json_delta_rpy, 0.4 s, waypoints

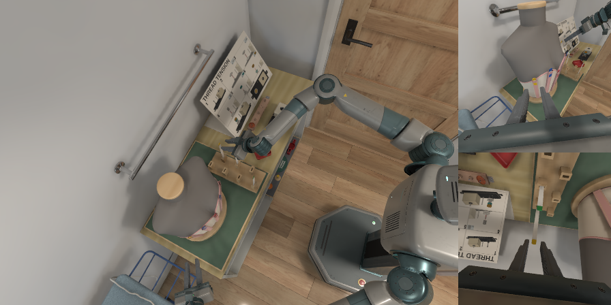R 856 -120 290, 73 -8 -68, 12 99 0, 30. L 781 429 366, 48 -64 -60, -78 -63 4, 30. Base. Camera 491 353 1571, 24 -32 -92, -93 -35 -13

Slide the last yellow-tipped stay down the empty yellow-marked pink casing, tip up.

{"right": {"position": {"x": 30.2, "y": -3.7, "z": -27.9}, "rotation": {"roll": -0.2, "pitch": 0.5, "yaw": -0.5}}, "left": {"position": {"x": 0.3, "y": -0.2, "z": -0.1}}, "base": {"forward": 0.1, "left": 0.1, "turn_left": 0.0}}
